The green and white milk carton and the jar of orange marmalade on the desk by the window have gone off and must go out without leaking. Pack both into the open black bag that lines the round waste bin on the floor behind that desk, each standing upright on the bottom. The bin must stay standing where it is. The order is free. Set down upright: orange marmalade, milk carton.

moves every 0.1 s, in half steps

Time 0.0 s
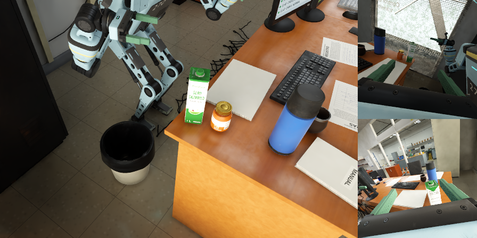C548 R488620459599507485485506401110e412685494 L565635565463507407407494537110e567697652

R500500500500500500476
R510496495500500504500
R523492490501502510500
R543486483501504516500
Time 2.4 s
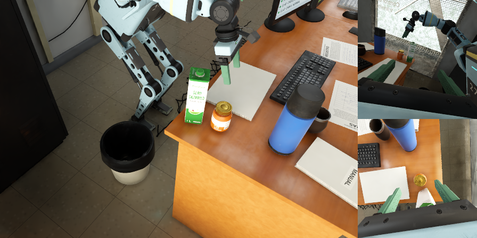C548 R552640429526596488456500410086e468587470 L565635565463507407407494537110e567697652

R504504500
hold
hold
R500514500502500506500
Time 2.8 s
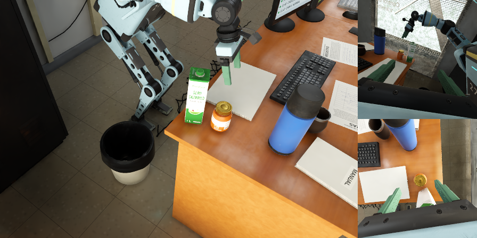C548 R552640429525596488456500410086e470587471 L565635565463507407407494537110e567697652

R498534498505502512500e521524492
R498560498507502517500e535540487
R498578496512502521500e545554488
R498592498512500523500e549562490
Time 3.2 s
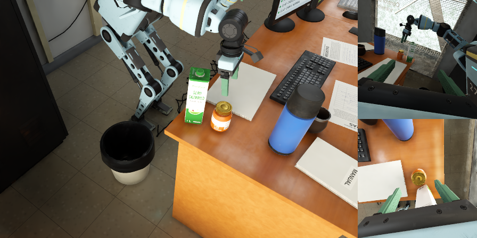C548 R552651428513599493455500411086e477595469 L565635565463507407407494537110e567697652

R498598498510500521500e548558496
R498586500507500515500e538548499
R498570500505500510500e524540498
R498554500e509532493
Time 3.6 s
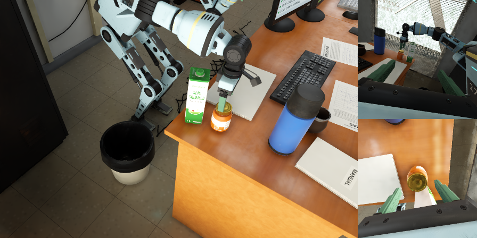C548 R551670428501600499455500411086e485606468 L565635565463507407407494537110e567697652

R500546500500502502500e503532492
R500538500
R500530498500500500500
R498520498
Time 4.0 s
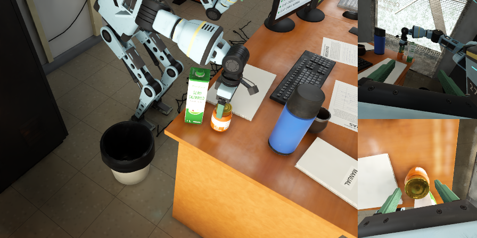C548 R551679428499600500455499411086e486611467 L565635565463507407407494537110e567697652

hold
R500500500
hold
R502500500500500500460
R502502502500500500460
R502504502500500500460
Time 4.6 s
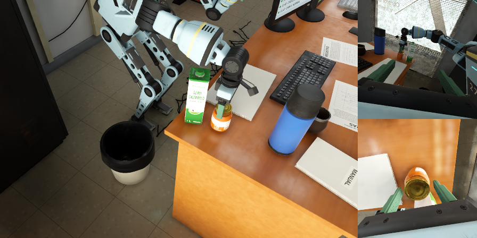C548 R551680428500600500455499411072e486612467 L565635565463507407407494537110e567697652

R500502500500500500460
R500502500500500500460
R500502500500500500490
R500502500500500500490
R500502500500500500490
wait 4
R500486502
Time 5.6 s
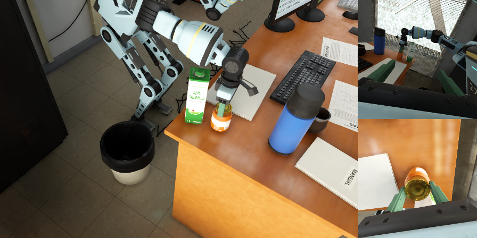C548 R551680428500600500455500411060e486612467 L565635565463507407407494537110e567697652

R500468502
R502446504
R503432512500498500500
R508422529500496500500
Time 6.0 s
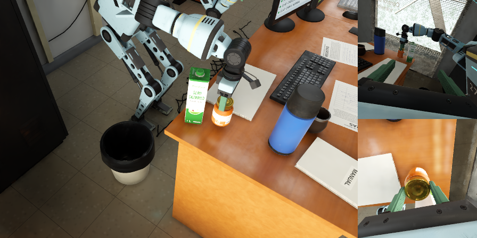C548 R551671429500600500455499410060e486607468 L565635565463507407407494537110e567697652

R514416549500494500500
R517416567500492500500e489458509
R516422579502490500500e482470505
R509432586502490500500
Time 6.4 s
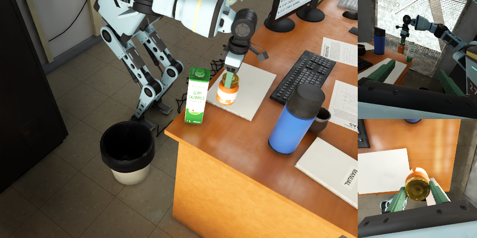C548 R554656440499600499460499408060e483598470 L565635565463506407407494537110e567697652

R497440589500490500500
R473456588500490500500
R446478581500490500500
R420504559502494500500e412494479
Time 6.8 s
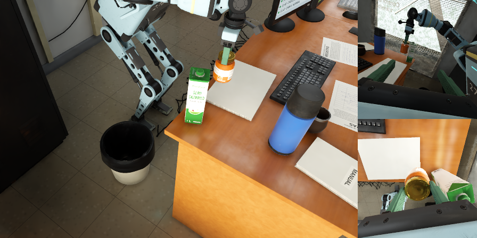C548 R549645461500600499468499405060e473590470 L565635565463506407407494537110e567697652

R405524536502496500500e402512474
R401538518e400518478
R400546508
R402548504
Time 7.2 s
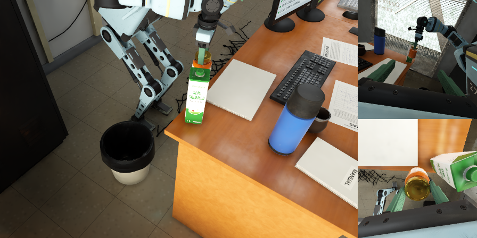C548 R528653466501600500470500405060e451594465 L565635565463506407407494537110e567697652

R402550500500502502500
R403550496500504502500
R403552496
R404552498500504502500
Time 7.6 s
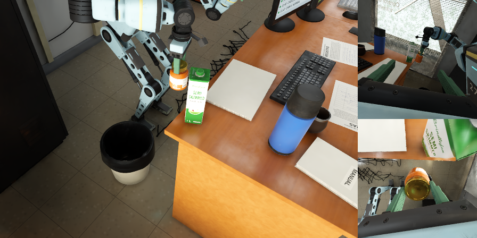C548 R508664466500600500468500405060e431606463 L565635565463506407407494537110e567697652

R406554498500504502500
R407554497502504500500
R406556498502506500500
R406558500500506502500e416620549
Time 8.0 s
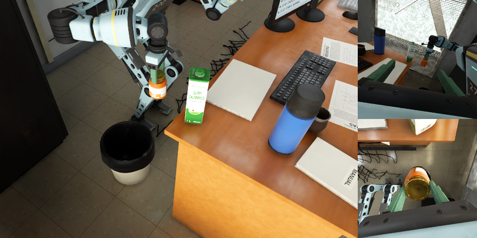C548 R487677465501600500465500406060e410628468 L565635565463507407407494537110e567697652

R406558504500506502500e423606562
R406558506500508502500e426598576
R406558510500510502500e433586586
R409560515502512502500e431556592
